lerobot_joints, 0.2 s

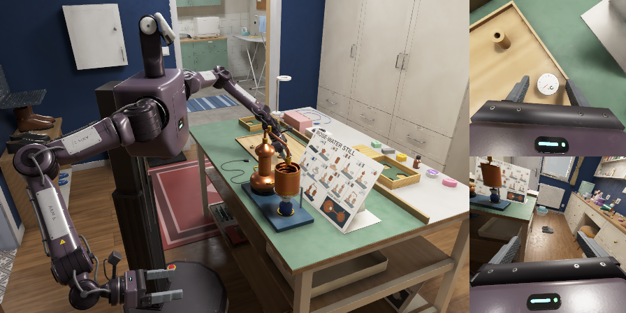R joints 97 140 -136 92 -4 66 -153, 226 -540 964, 90 40 -18, 44 -84 32, 110. L joints 81 68 -123 76 -19 5 -88, 553 474 822, 49 -10 -87, -20 -98 -1, 69. Torso joints 783. Base. Camera 476 -1133 1634, -12 89 -45, 99 12 -3
{"right_j1.pos": 97.4, "right_j2.pos": 140.1, "right_j3.pos": -135.7, "right_j4.pos": 91.9, "right_j5.pos": -3.5, "right_j6.pos": 65.6, "right_j7.pos": -152.9, "right_grip.pos": 100, "left_j1.pos": 80.9, "left_j2.pos": 68.2, "left_j3.pos": -122.8, "left_j4.pos": 76.0, "left_j5.pos": -18.7, "left_j6.pos": 5.2, "left_j7.pos": -87.9, "left_grip.pos": 63, "t1.pos": 783.3, "forward.pos": 0.0, "left.pos": 0.0, "turn_left.pos": 0.0}

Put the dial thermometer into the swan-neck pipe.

{"right_j1.pos": 97.4, "right_j2.pos": 140.1, "right_j3.pos": -135.7, "right_j4.pos": 91.9, "right_j5.pos": -3.5, "right_j6.pos": 65.6, "right_j7.pos": -152.9, "right_grip.pos": 100, "left_j1.pos": 80.9, "left_j2.pos": 68.2, "left_j3.pos": -122.8, "left_j4.pos": 76.0, "left_j5.pos": -18.9, "left_j6.pos": 5.2, "left_j7.pos": -87.9, "left_grip.pos": 27, "t1.pos": 783.3, "forward.pos": 0.0, "left.pos": 0.1, "turn_left.pos": 0.0}
